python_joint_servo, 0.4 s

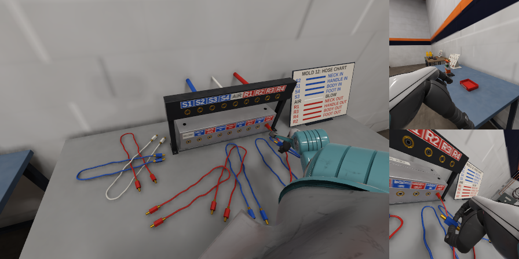R joints -21 10 59 127 10 -77 43, 198 -615 954, 23 -10 -97, 13 -98 14, 4, tips 18 33 106, 18 59 108, 6 45 63. L joints -36 42 38 134 19 -48 86, 394 476 1064, 68 -21 -70, -52 -82 -25, 72, tips 15 12 123, 16 -106 124, 6 -44 74. Torso joints 386. Base. Head -42 42. Camera 106 -56 1449, 55 -50 -67, -67 -74 0
right.servo_j([-0.361, 0.183, 1.029, 2.217, 0.166, -1.341, 0.750])
right.gripper.move(0.004)
right.move_thumb(0.018, 0.033, 0.106)
right.move_index(0.018, 0.059, 0.108)
right.move_middle(0.006, 0.045, 0.063)
left.servo_j([-0.634, 0.740, 0.663, 2.343, 0.338, -0.841, 1.502])
left.gripper.move(0.072)
left.move_thumb(0.015, 0.012, 0.123)
left.move_index(0.016, -0.106, 0.124)
left.move_middle(0.006, -0.044, 0.074)
torso.move(0.386)
base.move(0.000, 0.000, 0.000)
head.move(-0.733, 0.735)

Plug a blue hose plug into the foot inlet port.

right.servo_j([-0.185, 0.220, 0.925, 2.110, -0.198, -1.448, 0.980])
right.gripper.move(0.000)
right.move_thumb(0.019, 0.043, 0.101)
right.move_index(0.021, 0.047, 0.101)
left.servo_j([-0.634, 0.741, 0.664, 2.343, 0.339, -0.841, 1.502])
head.move(-0.732, 0.734)
